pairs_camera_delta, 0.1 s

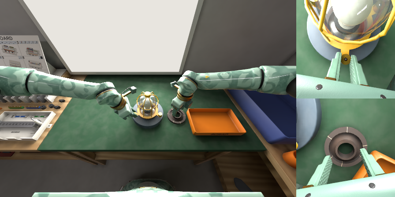R 170 69 559, 1 65 76, 76 -49 42, 60. L -75 82 534, 40 48 78, 37 70 -62, 19. Base. Head 0 49. Camera 526, 0 -66 -75

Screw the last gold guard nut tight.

R: position x=+0 y=+0 z=+0 | L: position x=-1 y=-1 z=+0 rotation rx=+0.5 ry=+13.5 rz=+15.4 grip=-19 | base forward=+0 left=+0 turn_left=+0.0
